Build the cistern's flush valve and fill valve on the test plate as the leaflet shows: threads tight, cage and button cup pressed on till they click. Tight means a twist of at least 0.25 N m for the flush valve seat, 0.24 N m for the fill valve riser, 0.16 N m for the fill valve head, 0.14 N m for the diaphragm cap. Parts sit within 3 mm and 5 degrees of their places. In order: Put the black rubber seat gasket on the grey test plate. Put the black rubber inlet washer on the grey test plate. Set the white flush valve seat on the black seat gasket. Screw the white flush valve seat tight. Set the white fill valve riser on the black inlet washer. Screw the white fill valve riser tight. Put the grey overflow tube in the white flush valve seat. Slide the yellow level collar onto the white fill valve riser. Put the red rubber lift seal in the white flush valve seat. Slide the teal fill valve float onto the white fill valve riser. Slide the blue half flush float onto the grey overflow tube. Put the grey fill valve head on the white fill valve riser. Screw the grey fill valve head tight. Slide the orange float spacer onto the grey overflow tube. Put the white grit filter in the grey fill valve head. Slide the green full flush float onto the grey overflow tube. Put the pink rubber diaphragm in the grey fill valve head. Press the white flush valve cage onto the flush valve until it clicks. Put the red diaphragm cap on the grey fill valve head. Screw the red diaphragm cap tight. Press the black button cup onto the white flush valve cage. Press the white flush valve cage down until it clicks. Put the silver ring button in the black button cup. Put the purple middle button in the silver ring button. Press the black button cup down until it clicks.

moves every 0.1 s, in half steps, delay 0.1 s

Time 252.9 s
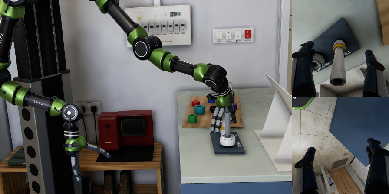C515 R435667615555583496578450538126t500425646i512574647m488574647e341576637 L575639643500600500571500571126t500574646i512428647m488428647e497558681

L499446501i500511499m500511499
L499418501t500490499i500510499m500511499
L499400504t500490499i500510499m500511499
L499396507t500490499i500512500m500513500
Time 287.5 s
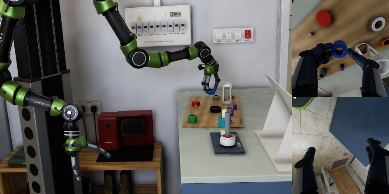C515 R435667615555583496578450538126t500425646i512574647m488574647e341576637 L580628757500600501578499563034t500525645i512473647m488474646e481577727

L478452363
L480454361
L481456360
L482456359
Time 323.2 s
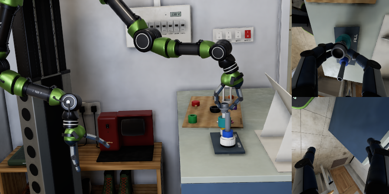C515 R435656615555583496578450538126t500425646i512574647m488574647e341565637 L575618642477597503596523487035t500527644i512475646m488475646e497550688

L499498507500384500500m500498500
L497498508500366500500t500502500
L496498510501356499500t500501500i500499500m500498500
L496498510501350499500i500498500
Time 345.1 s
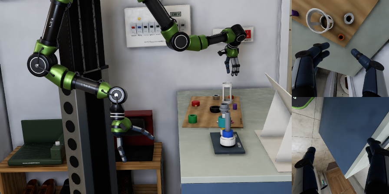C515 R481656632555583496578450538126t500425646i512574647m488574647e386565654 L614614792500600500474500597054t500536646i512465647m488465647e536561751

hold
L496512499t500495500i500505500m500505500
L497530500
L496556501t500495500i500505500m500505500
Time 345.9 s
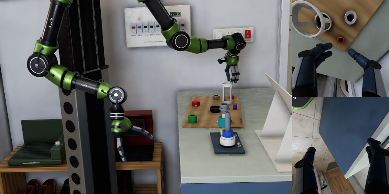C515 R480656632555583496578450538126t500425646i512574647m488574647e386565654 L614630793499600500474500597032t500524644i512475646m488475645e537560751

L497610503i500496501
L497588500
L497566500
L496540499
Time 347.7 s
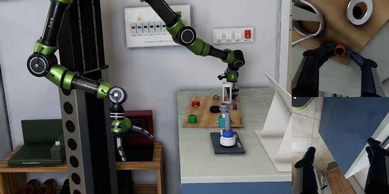C515 R480656632555583496578450538126t500425646i512574647m488574647e386565654 L614648793500600500474500597023t500521646i512481647m488480647e544555754

Lt500495498i500503499m500502499
Lt500492497i500505498m500504498
Lt500490496i500507497m500506498
L497488500
L497474500m500507498
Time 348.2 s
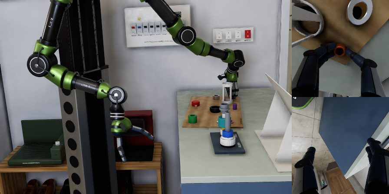C515 R480656632555583496578450538126t500425646i512574647m488574647e386565654 L614648793500600500474500597021t500519645i512481647m488480646e544555754

L501458499i500508498
L508446494
L518434479
L528424452
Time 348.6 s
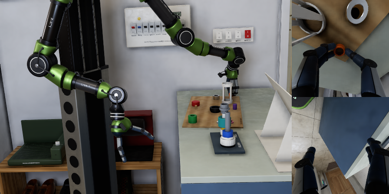C515 R480656632555583496578450538126t500425646i512574647m488574647e386565654 L615642793500600500474500597021t500519645i512481647m488480646e542557753

L527420422
L521420397
L509426380500502500500
L499430370499508499500
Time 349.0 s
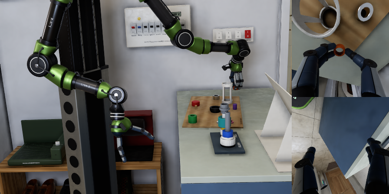C515 R481656632555583496578450538126t500425646i512574647m488574647e386565654 L619630781500600501474499597021t500519645i512481647m488480646e540559746

L488436364497514500500
L481440363499518501500
L477446361499522501500
L474450362499524501500
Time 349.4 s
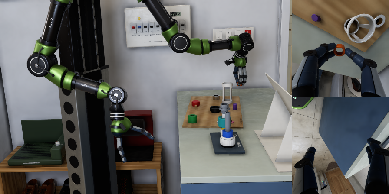C515 R480656632555583496578450538126t500425646i512574647m488574647e386565654 L618620758500600501483500599021t500519645i512481647m488480646e534562738

L473454360500526500500
L470456360500530500500
L467456360500532500500
L463458362499532501500
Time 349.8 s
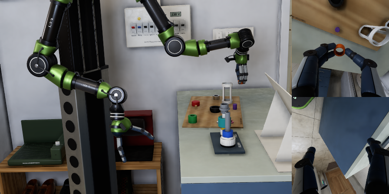C515 R480656631555583496578450538126t500425646i512574647m488574647e386565654 L614613736501600501498499600021t500519645i512481647m488480646e529565731

L461460360499532501500
L460464362499534501500
L458466360499534501500
L457466362497536500500
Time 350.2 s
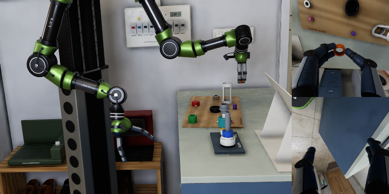C515 R480656631555583496578450538126t500425646i512574647m488574647e386565654 L608607714500600501516499599021t500519645i512481647m488480646e525566725

L457468362497536500500
L457470362499538499500
L456472360499538499500
L456472360500538500500
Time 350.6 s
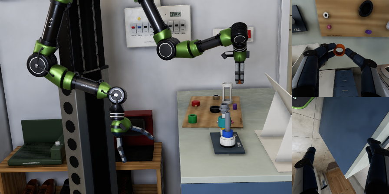C515 R480656631555583496578450538126t500425646i512574647m488574647e386565654 L602602692501600500536499593021t500519645i512481647m488480646e522566718

L453476360499536501500
L451476362499534501500
L449478362499534501500t500493498i500508497m500508498
L449482362499534501500
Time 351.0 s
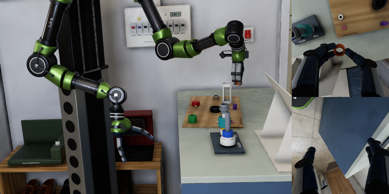C515 R480656631555583496578450538126t500425646i512574647m488574647e386565654 L595599670501600500553499585021t500519645i512481647m488480646e522564709

L449484362499534501500
L449488362499534501500
L446490362500532500500
L446496362500532500500
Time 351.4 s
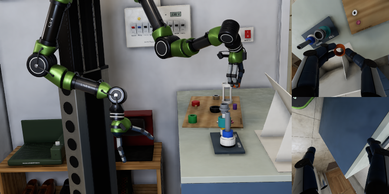C515 R480656631555583496578450538126t500425646i512574647m488574647e386565654 L587597647500600501568499574021t500520645i512481646m488481646e521560699

L446502362499530499500
L446508364497528500500
L449520370497526500500
L451536384497522500500
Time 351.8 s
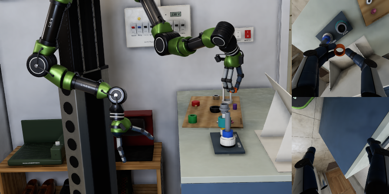C515 R480656631555583496578450538126t500425646i512574647m488574647e386565654 L580598628500600501577499564021t500520645i512481646m488481646e520554688

L461548411499518501500
L474552444499514501500
L486544472
L493528490
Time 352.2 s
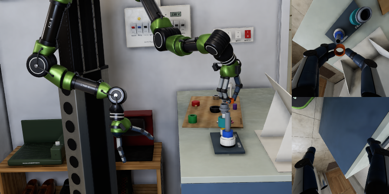C515 R480656631555583496578450537126t500425646i512574647m488574647e386565654 L574606614500600501583500555021t500520645i512481646m488481646e519549681

L499512499499502499500
hold
L500500503
hold
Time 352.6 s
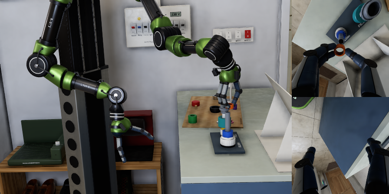C515 R480656631555583496578450538126t500425646i512574647m488574647e386565654 L574608613500600500584500555021t500520645i512481646m488481646e519549680

hold
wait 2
L500498506
hold
hold
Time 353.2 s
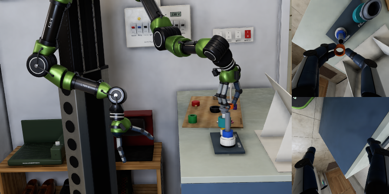C515 R480656631555583496578450538126t500425646i512574647m488574647e386565654 L574608613500600500584500555021t500520645i512481646m488481646e519549680

hold
L500498503
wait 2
L494508514
L492520523
L490530524
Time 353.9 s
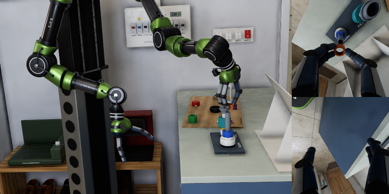C515 R480656631555583496578450538126t500425646i512574647m488574647e386565654 L573609615500600500584500555021t500520645i512481646m488481646e518550682

L493534518499500501500
L496536510
L497540506
L499554504
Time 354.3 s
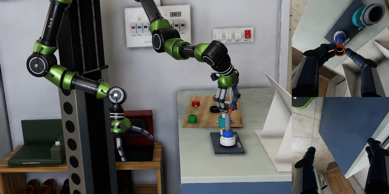C515 R480656631555583496578450538126t500425646i512574647m488574647e386565654 L573615617500600500584500555021t500520645i512481646m488481646e518551683

L499568504
L497576503
L497574503499500499500
L499560501
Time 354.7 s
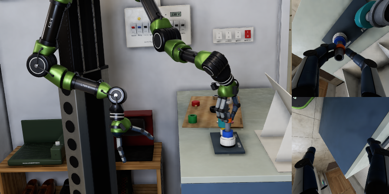C515 R480656631555583496578450538126t500425646i512574647m488574647e386565654 L573626617500600500584500555021t500520645i512481646m488481646e519550682

L499546504
L500526503
hold
hold
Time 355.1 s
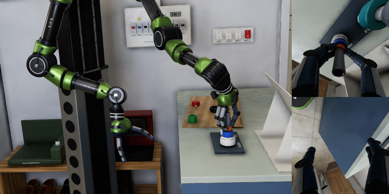C515 R480656631555583496578450538126t500425646i512574647m488574647e386565654 L573632617500600500584500554021t500520645i512481646m488481646e520548680

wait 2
Lt500494498i500505498m500506498
Lt500498500i500502500m500502500
Lt500501500i500499500m500499500
Lt500502500i500498500m500498500
Lt500503500i500497500m500496500
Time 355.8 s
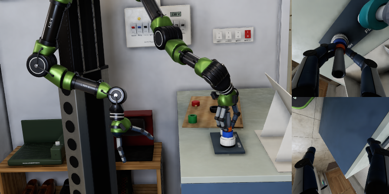C515 R480656631555583496578450538126t500425646i512574647m488574647e386565654 L573632617500600500584500555024t500521646i512480647m488479647e520548680

Lt500504500i500496500m500496500
Lt500508500i500492500m500492500
hold
hold
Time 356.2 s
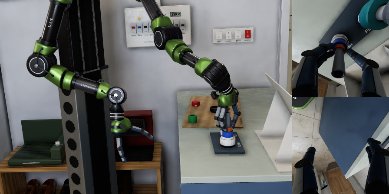C515 R480656631555583496578450538126t500425646i512574647m488574647e386565654 L573632617500600500584500555038t500528646i512473647m488473647e520548680

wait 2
Li500499500
L499496501
L499482501
L499462501
